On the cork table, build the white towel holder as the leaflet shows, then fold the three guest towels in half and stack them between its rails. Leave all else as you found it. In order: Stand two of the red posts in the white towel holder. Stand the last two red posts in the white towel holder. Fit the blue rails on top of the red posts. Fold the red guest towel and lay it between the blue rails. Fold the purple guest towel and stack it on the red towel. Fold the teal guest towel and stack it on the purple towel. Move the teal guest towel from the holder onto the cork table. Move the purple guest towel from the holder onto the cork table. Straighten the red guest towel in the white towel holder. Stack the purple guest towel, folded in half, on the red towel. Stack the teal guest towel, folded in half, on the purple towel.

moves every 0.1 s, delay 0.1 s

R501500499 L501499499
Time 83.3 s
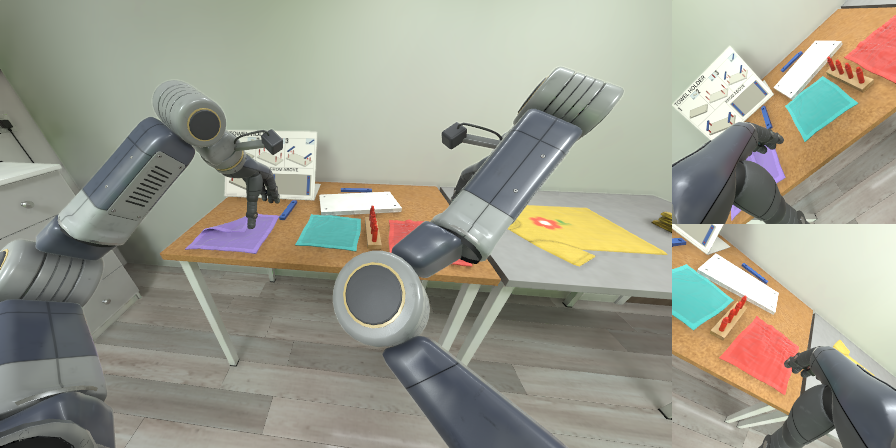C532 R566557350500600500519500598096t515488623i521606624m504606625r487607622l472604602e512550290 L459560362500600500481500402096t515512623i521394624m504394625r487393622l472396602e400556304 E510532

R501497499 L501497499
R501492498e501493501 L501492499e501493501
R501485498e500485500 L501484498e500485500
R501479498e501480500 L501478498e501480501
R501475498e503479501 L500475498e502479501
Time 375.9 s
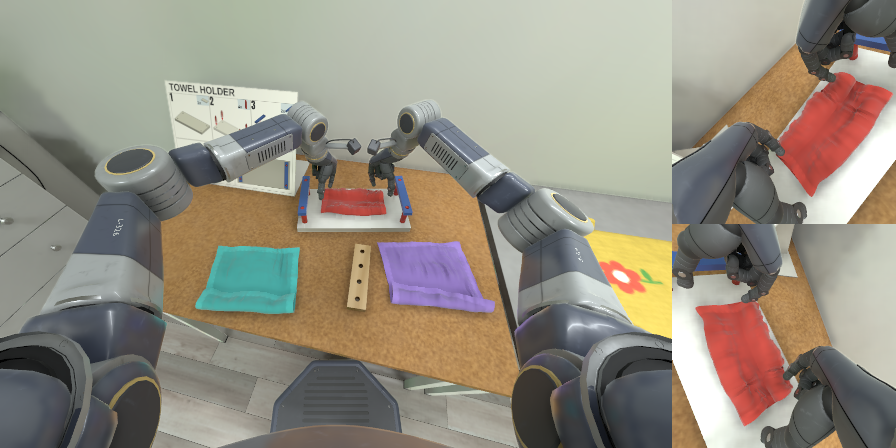C552 R535617378514596476452528583043t515507624i515586626m507544574r490540566l479539560e586573307 L492617376491596474469472409043t515493624i515414625m507456574r490460566l478461560e427558316 E500552

R500499499
hold
R500502495 L499502495
R501507487500499500500 L500508488
R502513481500498500500 L500513484
R502515479500498500500 L500516483
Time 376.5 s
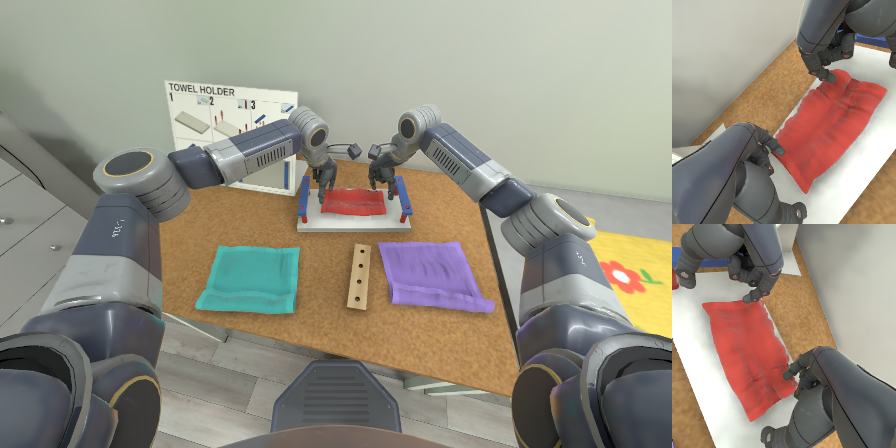C552 R535620375514596476451528583043t515507624i515586626m507544574r490540566l479539560e587575305 L493620373491596474469472409043t515493624i515414625m507456574r490460566l478461560e426559315 E500552

R502516482500498500500 L500516486
R501515490 L499515492
R500514496 L499513497
R500514499 L500513499e502504500
R500510496 L500510497
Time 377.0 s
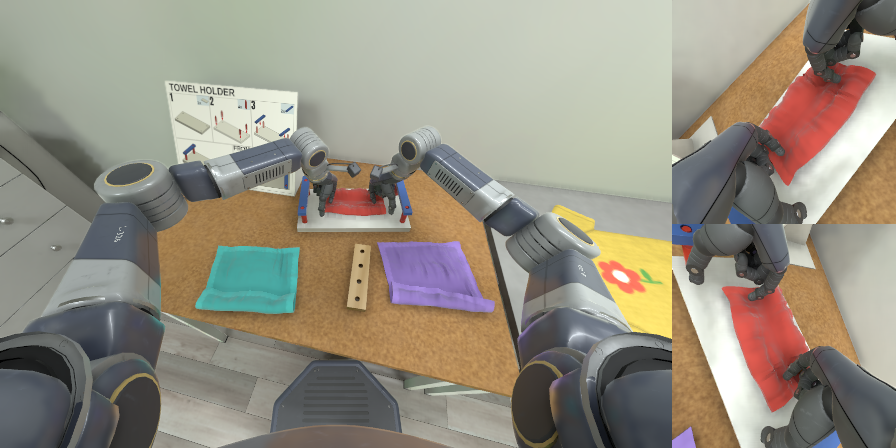C552 R536628369515596476450528582043t515507624i515586626m507544574r490540566l479539560e591582301 L492628369491596474469472409043t515493624i515414625m507456574r490460566l478461560e423563314 E500552

R500504491 L500504492
R500500488 L499500489
R500499487e507499496 L499499488
R500500490e505499497 L499500488
L499500489i500501500
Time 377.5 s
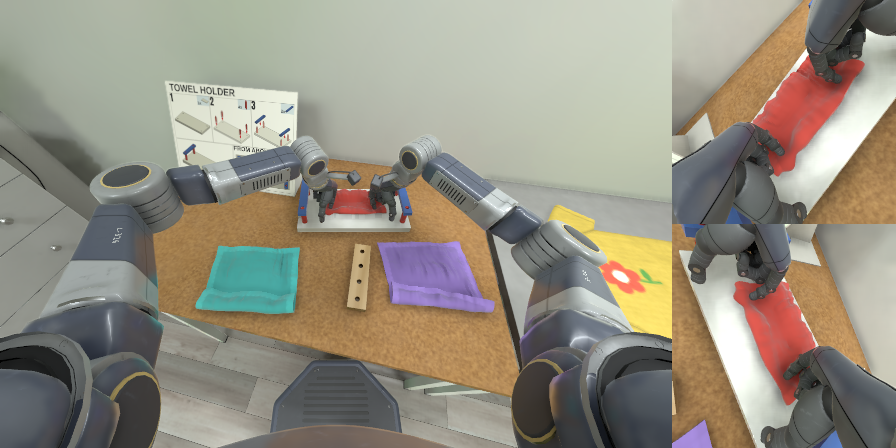C552 R536630365515596477450527582043t515507624i515587625m507544574r490540566l479539560e594583298 L492630365491596474469473409043t515493624i515413625m507456574r490460566l478461560e421564314 E500552

R500495499 L500495492
R500488499 L500488496
R500480499 L500480498
R500474499 L499474499e500486501
R499474499 L500474499
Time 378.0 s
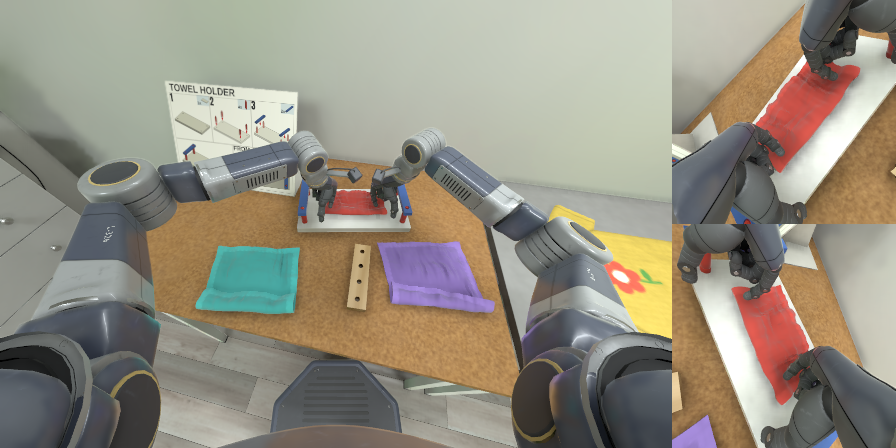C552 R536624364515596476450528582043t515507624i515586626m507544574r490540566l479539560e594582298 L492624362491596474469473409043t515493624i515414625m507456574r490460566l478461560e419561313 E500552

R499479499 L500479499
R499486499e499490503 L500486499
R500494499
hold
hold
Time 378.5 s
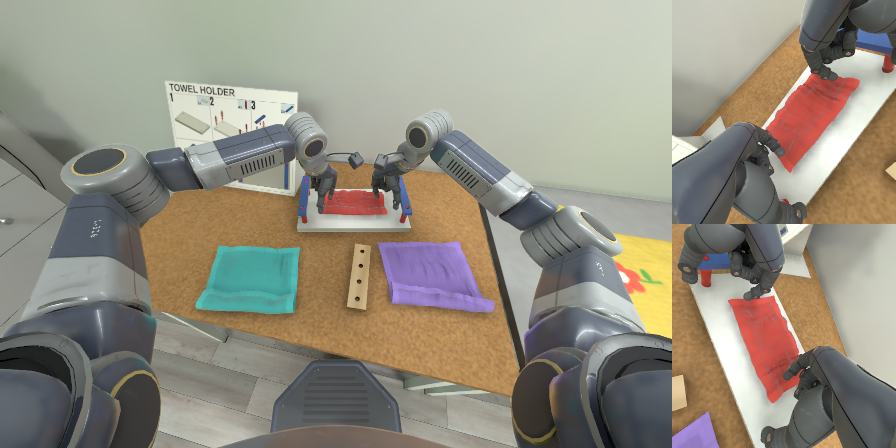C552 R536616364515596476450528582043t515507624i515586626m507544574r490540566l479539560e595577300 L492616362491596474469473409043t515493624i515414625m507456574r490460566l478461560e419556313 E500552

hold
R500494492 L500493492
R500487483 L500487483
R504481474 L504481474
R510479468 L510479468
